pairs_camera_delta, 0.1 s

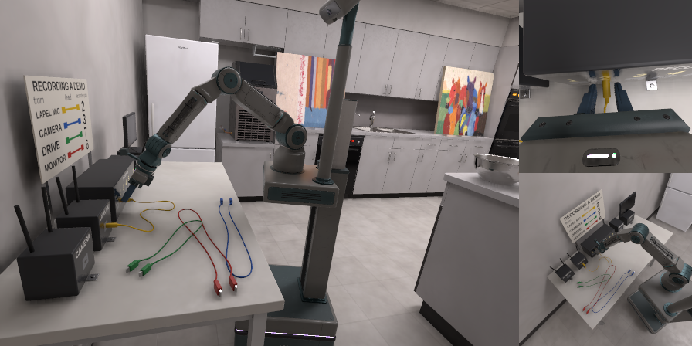R -489 87 971, -57 81 11, -26 -31 91, 30. Base. Camera 470, 8 -95 -29

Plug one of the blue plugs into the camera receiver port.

position x=+2 y=-2 z=+0 | base forward=+0 left=+0 turn_left=+0.0
